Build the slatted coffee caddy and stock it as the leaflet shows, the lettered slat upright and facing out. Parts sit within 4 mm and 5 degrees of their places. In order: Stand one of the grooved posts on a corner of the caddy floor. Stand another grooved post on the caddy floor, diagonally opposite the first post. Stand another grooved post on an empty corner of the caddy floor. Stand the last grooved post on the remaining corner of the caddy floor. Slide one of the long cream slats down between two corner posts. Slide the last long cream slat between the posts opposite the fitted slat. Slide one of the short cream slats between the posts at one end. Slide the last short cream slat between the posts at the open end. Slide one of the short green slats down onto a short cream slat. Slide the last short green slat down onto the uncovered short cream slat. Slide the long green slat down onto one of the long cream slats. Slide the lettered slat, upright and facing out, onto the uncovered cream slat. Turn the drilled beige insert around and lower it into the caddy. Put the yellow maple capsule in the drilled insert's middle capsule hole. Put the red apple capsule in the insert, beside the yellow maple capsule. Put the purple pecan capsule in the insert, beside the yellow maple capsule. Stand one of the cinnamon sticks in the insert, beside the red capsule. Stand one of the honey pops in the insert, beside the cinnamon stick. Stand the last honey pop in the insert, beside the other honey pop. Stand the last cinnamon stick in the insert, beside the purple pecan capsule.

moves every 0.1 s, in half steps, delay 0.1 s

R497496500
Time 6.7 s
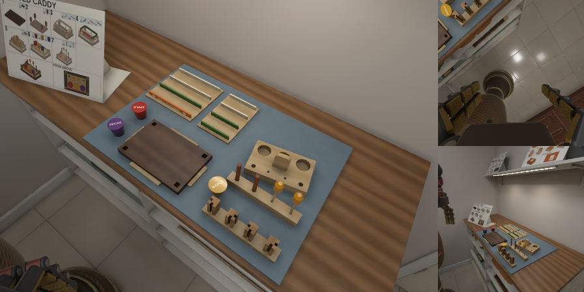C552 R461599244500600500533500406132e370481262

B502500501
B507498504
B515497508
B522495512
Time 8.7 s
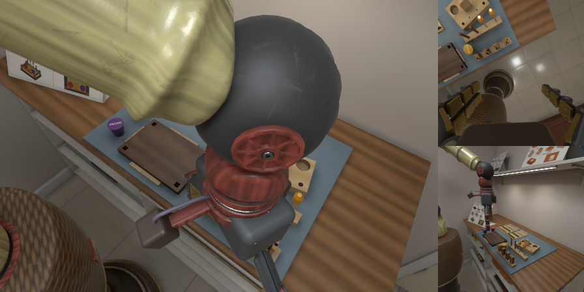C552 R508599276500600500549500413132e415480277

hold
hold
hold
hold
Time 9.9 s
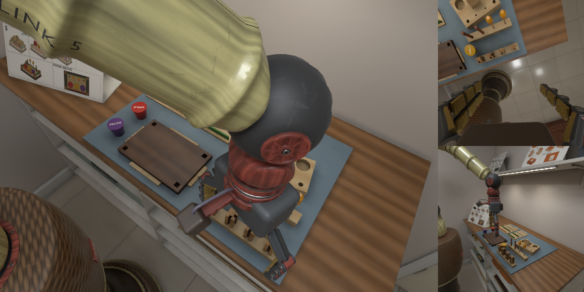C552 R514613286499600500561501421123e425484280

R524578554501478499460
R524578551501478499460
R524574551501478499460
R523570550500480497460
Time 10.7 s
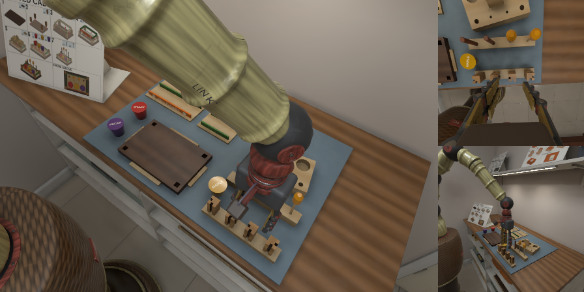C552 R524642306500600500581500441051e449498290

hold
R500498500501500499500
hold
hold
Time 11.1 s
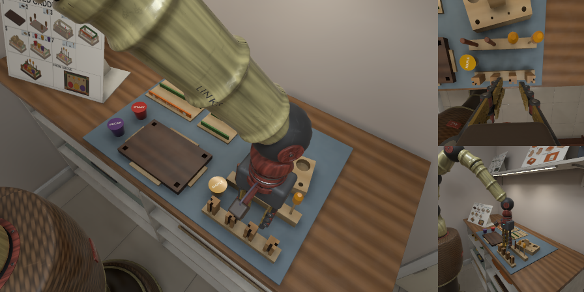C552 R524643307500600500581500442038e450499291

R497496500
hold
R496494498
R494492500
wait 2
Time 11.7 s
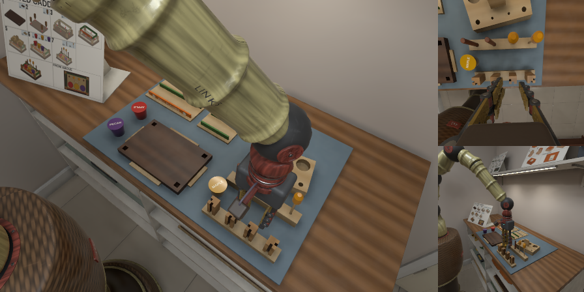C552 R524642307500600500581500442038e450499291

hold
R502504496
R503512495
R503526495
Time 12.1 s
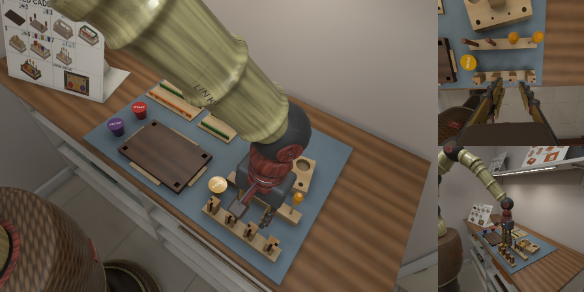C552 R524642307500600500581500442038e450499291

R503538495
R502544496
R500542497
R496544498
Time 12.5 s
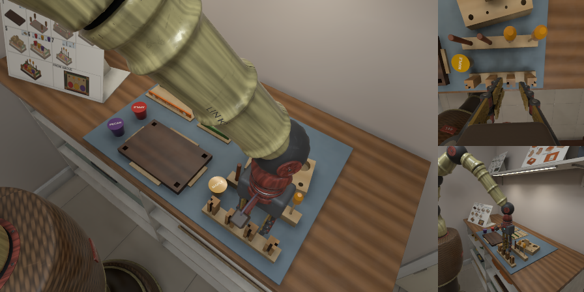C552 R525650306500600500581500442038e455503291

R497540500
R497530500
R497518500500500500474
hold
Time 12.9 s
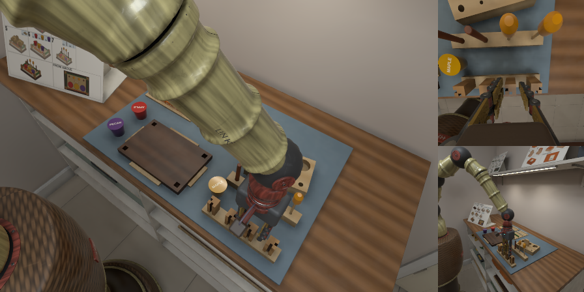C552 R525659305500600500581500442038e460508292

hold
hold
hold
hold
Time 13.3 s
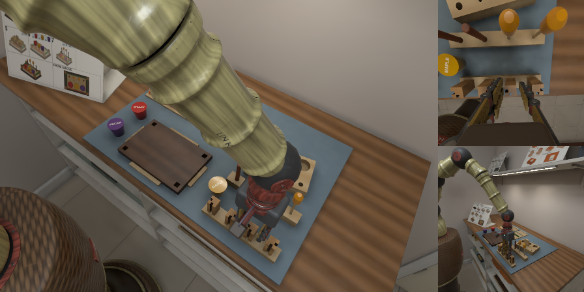C552 R525660305500600500581500442036e460509292

hold
hold
hold
hold
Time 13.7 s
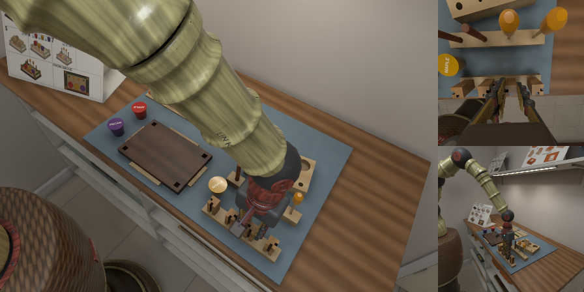C552 R525660305500600500581500442023e460509292

hold
R497490500
R497478500
R497452500
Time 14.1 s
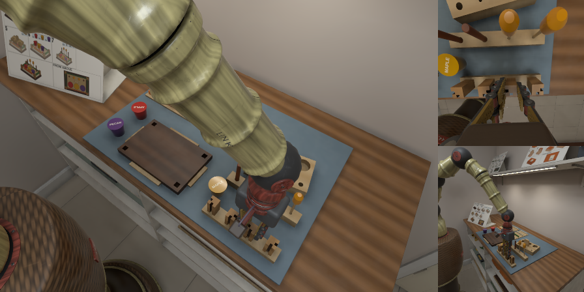C552 R525660305500600500581500442023e460508292

R496430504
R489414515
R481412533
R468428560
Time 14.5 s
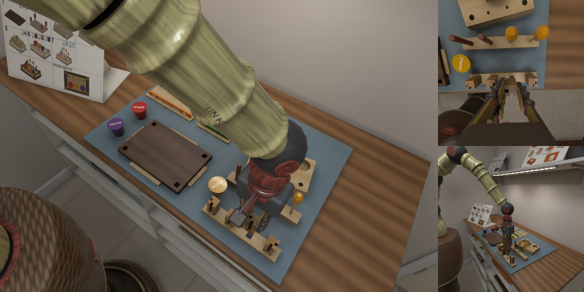C552 R524647307500600500581500442023e453501291

R454450587
R446474604
R441492614
R438508614
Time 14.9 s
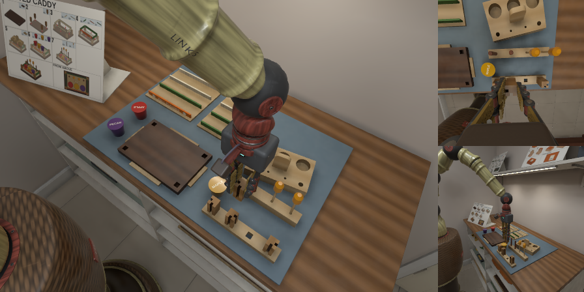C552 R516636324500600499581499441023e443495297

R438520614
R439540613
R443556607
R452562591
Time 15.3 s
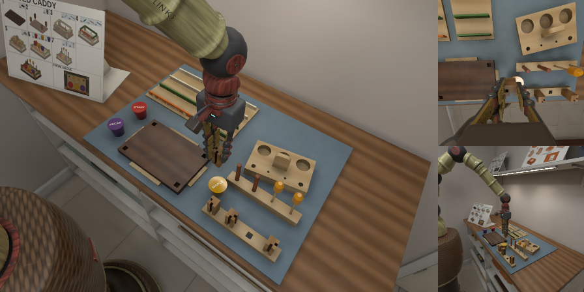C552 R503641349500600499581499441023e439497309

R460556570
R475538541
R488518519
R496506504
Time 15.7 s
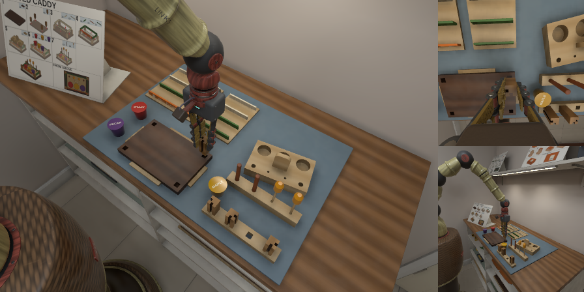C552 R495652365500600499581499442023e441504320

hold
hold
R499500499
hold
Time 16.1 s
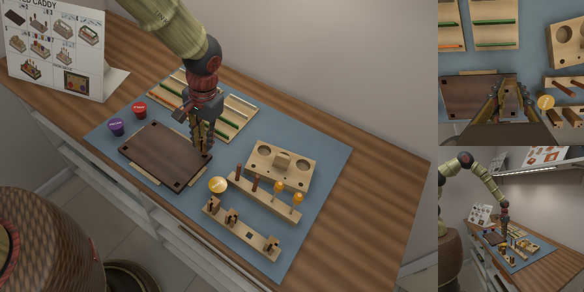C552 R495653365500600500581500442023e441505321

hold
hold
hold
R500496494
hold
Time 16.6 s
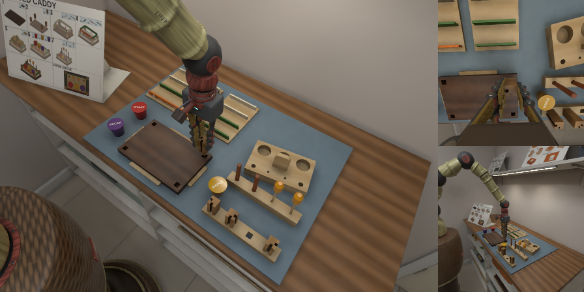C552 R495654366500600500581500442023e442505321

R502496496
hold
hold
hold
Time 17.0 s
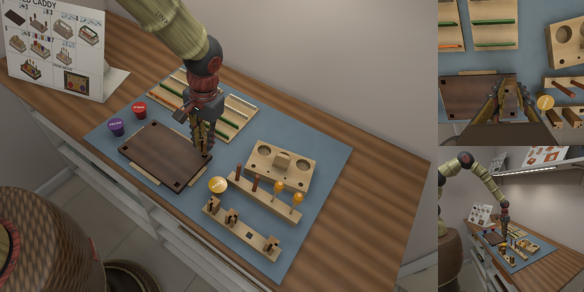C552 R495654365500600500581500442023e442505321

R498506494
R498512494
R498512494
R500508497501502499500
R500508497
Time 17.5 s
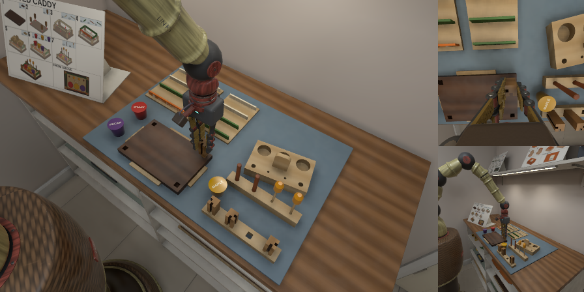C552 R495656365500600500581500442023e443506321

R499512496
R500512497
R499512499
R499506499
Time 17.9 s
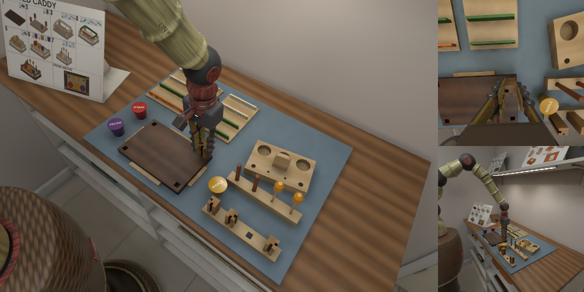C552 R495659365500600500581500441023e444507322

hold
hold
R499500496500500500512
hold
hold
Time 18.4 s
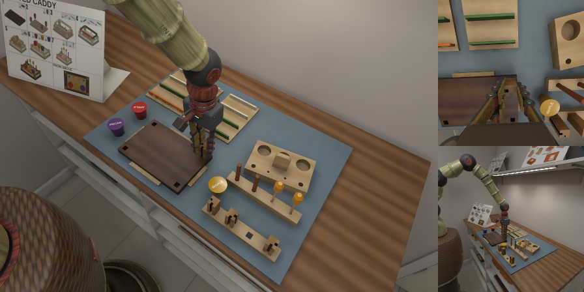C552 R495660365500600500581500441023e444508323

hold
hold
R499496499
R499496499
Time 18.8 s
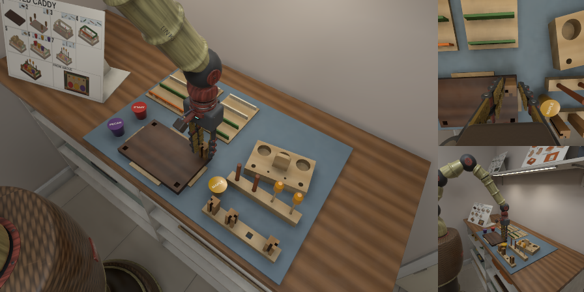C552 R495661365500600500581500441035e444508323

hold
R500492497
R500486497
R497470497
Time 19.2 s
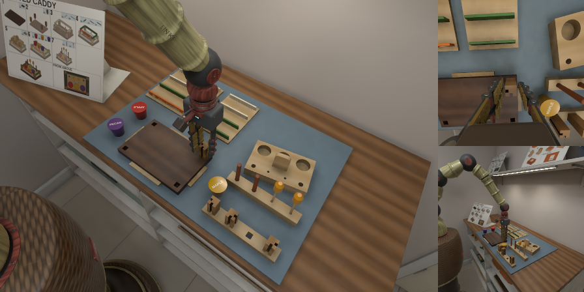C552 R495660365500600500581500441035e444508323

R497448497
R499436496
R502440493
R510460481
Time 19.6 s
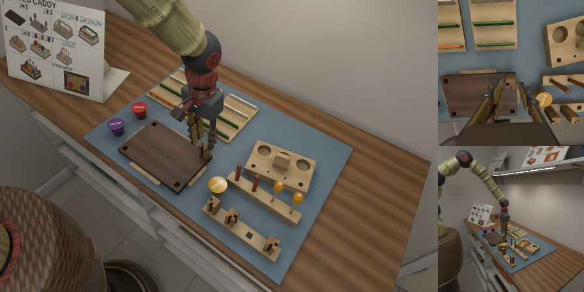C552 R495650364500600500581500441035e440503319

R522480464
R536492441
R549496419
R557496404
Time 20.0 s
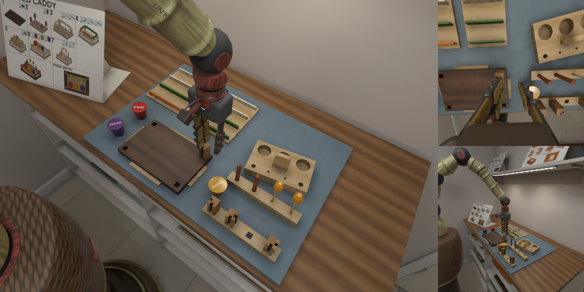C552 R501646355500600500581500441035e440500314

R560496396
R562496395
R564498395
R564498395
